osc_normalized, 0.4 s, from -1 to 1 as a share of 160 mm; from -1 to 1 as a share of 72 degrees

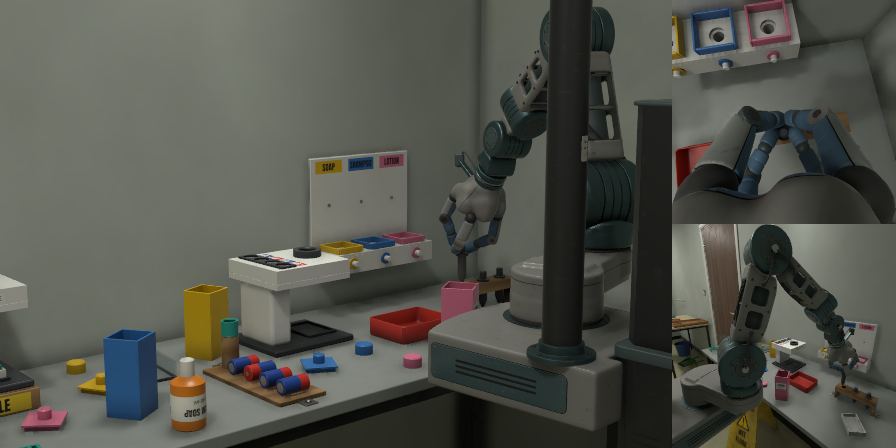R 513 -322 148, 55 -14 -83, -74 -54 -40, 12, tips 0 -9 157, 12 0 157, 0 22 157, -22 0 156. Base. Camera -803 1274 528, 71 -68 -16, -69 -72 -1

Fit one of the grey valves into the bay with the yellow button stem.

[0.245, 0.291, 0.359, 0.000, -0.001, 0.030, 1.00, 0.000, 0.000, 0.000, 0.006, 0.000, -0.001, 0.000, 0.000, 0.000, 0.000, 0.000, 0.000, 0.000, 0.000, 0.000]
